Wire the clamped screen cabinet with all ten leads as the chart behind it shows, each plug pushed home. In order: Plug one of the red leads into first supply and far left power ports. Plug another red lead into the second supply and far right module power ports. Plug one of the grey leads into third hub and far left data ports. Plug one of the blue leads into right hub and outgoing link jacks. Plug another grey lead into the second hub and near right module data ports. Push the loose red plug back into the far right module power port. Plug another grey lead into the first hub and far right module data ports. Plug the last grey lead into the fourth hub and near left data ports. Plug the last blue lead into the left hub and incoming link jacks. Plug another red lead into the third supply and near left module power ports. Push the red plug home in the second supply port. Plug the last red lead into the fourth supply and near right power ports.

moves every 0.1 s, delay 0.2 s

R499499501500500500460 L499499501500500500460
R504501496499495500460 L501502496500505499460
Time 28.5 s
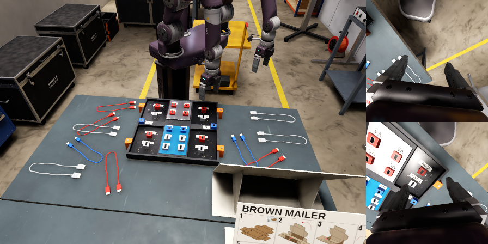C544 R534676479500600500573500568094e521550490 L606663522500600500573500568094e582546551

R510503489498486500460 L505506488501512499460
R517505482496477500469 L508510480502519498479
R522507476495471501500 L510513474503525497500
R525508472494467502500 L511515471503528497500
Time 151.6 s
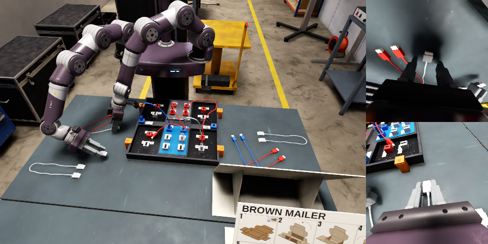C544 R414700406581558490488500401023e390615452 L414706450467594491525500403049e466593476

L501503501
L501503501
L501503500
L501503501
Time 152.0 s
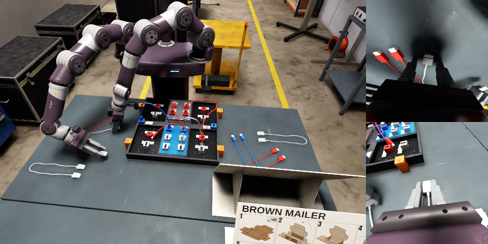C544 R414700406581558490488500401023e390615452 L414708451467594491525500403049e465595475

L501504501
L501499501
hold
hold
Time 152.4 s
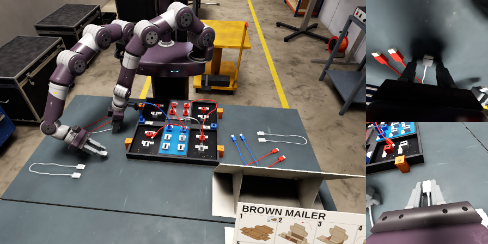C544 R414700406581558490488499401023e390616452 L414709451467594491525500403049e465595475

hold
hold
hold
L501499501500500500460
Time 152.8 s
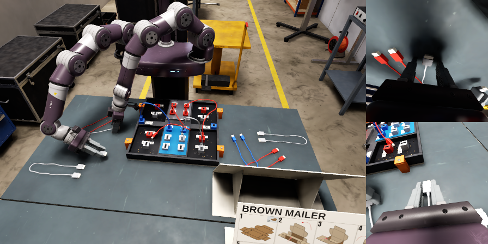C544 R414700406581558490488500401023e390616452 L414709451467594491525500403049e465595475

L501499501500500500460
L501499501500500500460
hold
hold
L501499500500500501463
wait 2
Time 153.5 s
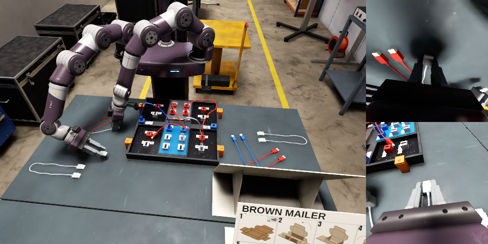C544 R414700406581558490488500401023e390616452 L414709451467594491525500403023e465595475

hold
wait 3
L501491501
R501497500500501499500 L501483502
R502485495498505496500 L501477507500503500500
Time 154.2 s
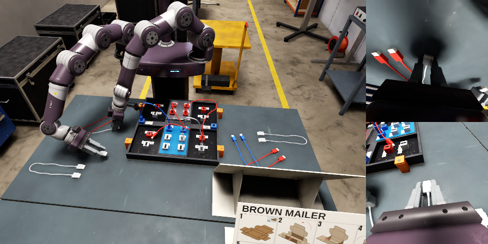C544 R414700406581558490488500401023e390616452 L414709450467594491525500403023e466594476

R503471489496510492500 L499473513501507500500
R503458484494516488500 L496464520502511501500
R501451480493519486500 L492456523502514502500
R498450480492520486500 L486453521500516503500
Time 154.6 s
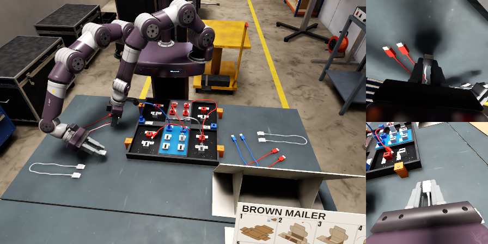C544 R414692402584551479477498403023e389609454 L413698454466594494519501402023e468584479

R498456482493519488500 L479454516498516505500
R497464485495518489500 L472453509496516507500
R497473488497517490500 L471456502494516508500
R496478489498520490500 L475460495492518507500
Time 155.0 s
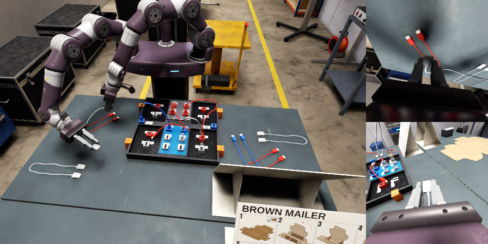C544 R414673393581532451450495414023e389598457 L406679461460591501497500400023e471573484

R495483490499523491500 L485466491490519505500
R495489493500521492500 L501481490492517502500
R496495496501517494500 L513496491496512498500
R498498498502510497500 L512502494498507498500
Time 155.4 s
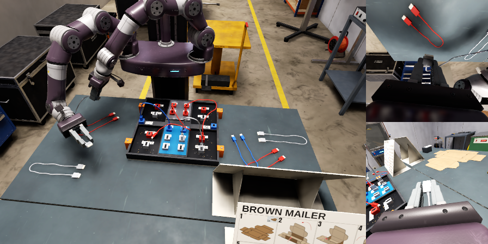C544 R411665388566520428426502433023e391592459 L397663458453588502471487405023e474569484

hold
hold
L501499502
hold
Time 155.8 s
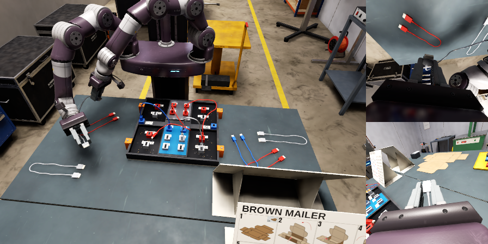C544 R410664387557520420418507443023e392590460 L400664456455589504462485409023e474570482

R501498501 B500499499
B497493490
B492482473
L498500503500500499500 B486470456
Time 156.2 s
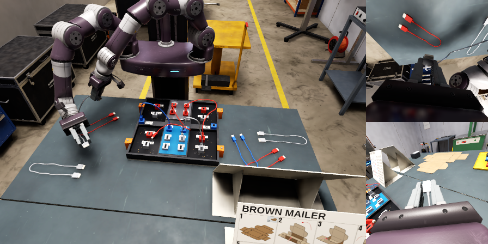C544 R409664388557520420418506443023e391590461 L400664457455589504462485409023e473569483

B482462445
B481459440
B482460441
L504498498 B484466449
